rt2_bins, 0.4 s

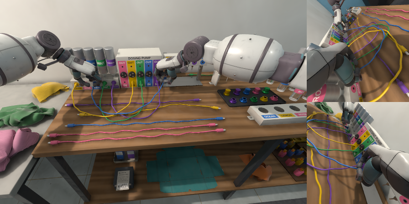R 906 -113 869, 22 2 -98, 60 79 15, 0, tips 21 50 134, 28 67 136, 9 56 78. L 918 262 859, 21 -2 -98, 0 100 -2, 4, tips 24 -41 133, 27 -76 135, 9 -54 92. Base. Head -5 38. Camera 262 -7 1247, 78 -6 -62, -8 -100 0

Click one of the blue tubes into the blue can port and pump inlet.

0 130 102 114 121 137 75 255 126 120 134 126 135 134 128 128 128 113 121 147 118 126 131 245 128 128 128 128 128 128 128 128 128 128 128 128 128 128
